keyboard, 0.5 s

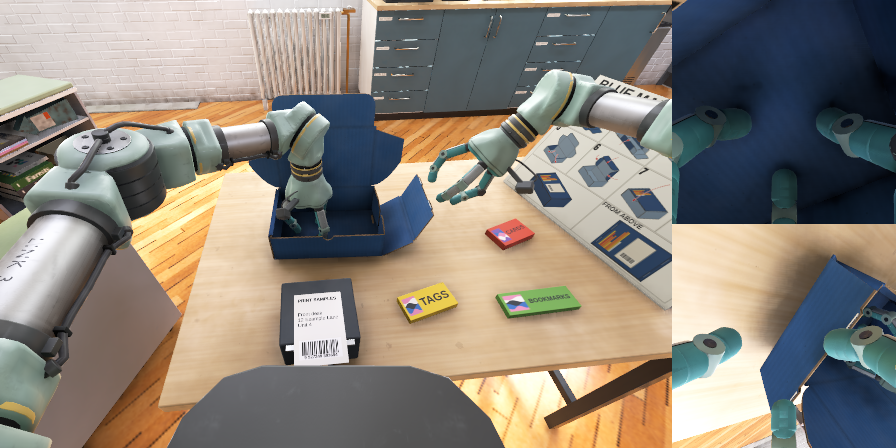R 224 388 494, -61 79 -3, -79 -62 -3, 58, tips 0 -38 146, 32 19 146, -31 18 146. L -56 485 483, 0 100 0, -100 0 -4, 47, tips 0 32 147, 27 -16 146, -27 -15 147. Base. Head 0 44. Camera 1283, 0 70 71, 100 0 0

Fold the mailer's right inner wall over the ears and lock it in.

R> a60 f6 s2 j2 z10 thumb 0 -1 0 index 1 1 0 middle -2 1 0 L> z5 index 1 -1 1 middle -1 -1 0
